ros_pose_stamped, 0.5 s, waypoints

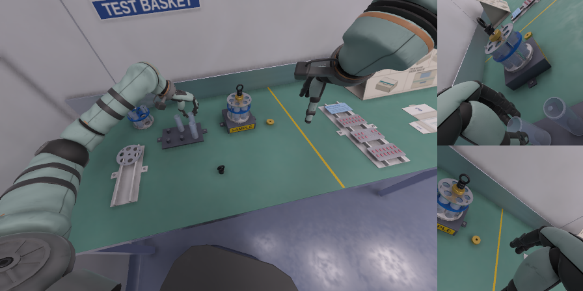R 527 -99 230, 0 0 -100, 100 0 0, 81, tips 13 -10 103, 18 89 104, 3 90 105. L 599 261 86, 0 0 -100, -72 69 0, 18, tips 12 -23 105, 19 -53 106, 3 -54 105. Base. Camera 198 22 464, 57 19 -80, 24 -97 -6
right_pose: {position: {x: 0.5274, y: -0.0993, z: 0.2298}, orientation: {x: -0.708, y: -0.706, z: 0.001, w: 0.001}}
right_gripper: {position: 0.0806}
right_thumb: {thumb_x: 0.0126, thumb_y: -0.0103, thumb_z: 0.1033}
right_index: {index_x: 0.0178, index_y: 0.0890, index_z: 0.1043}
right_middle: {middle_x: 0.0034, middle_y: 0.0896, middle_z: 0.1053}
left_pose: {position: {x: 0.5987, y: 0.2609, z: 0.0861}, orientation: {x: -0.393, y: 0.920, z: -0.002, w: 0.002}}
left_gripper: {position: 0.0179}
left_thumb: {thumb_x: 0.0125, thumb_y: -0.0232, thumb_z: 0.1045}
left_index: {index_x: 0.0186, index_y: -0.0533, index_z: 0.1058}
left_middle: {middle_x: 0.0030, middle_y: -0.0542, middle_z: 0.1053}
base: {forward: 0.0000, left: 0.0000, turn_left: 0.000}

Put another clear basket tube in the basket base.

right_pose: {position: {x: 0.5275, y: -0.0988, z: 0.2298}, orientation: {x: -0.708, y: -0.706, z: 0.004, w: 0.001}}
left_pose: {position: {x: 0.5987, y: 0.2609, z: 0.0981}, orientation: {x: -0.393, y: 0.920, z: -0.002, w: 0.002}}
left_gripper: {position: 0.0029}
left_thumb: {thumb_x: 0.0137, thumb_y: -0.0366, thumb_z: 0.1009}
left_index: {index_x: 0.0174, index_y: -0.0446, index_z: 0.1033}
left_middle: {middle_x: 0.0036, middle_y: -0.0506, middle_z: 0.1043}
base: {forward: 0.0008, left: 0.0005, turn_left: 0.000}
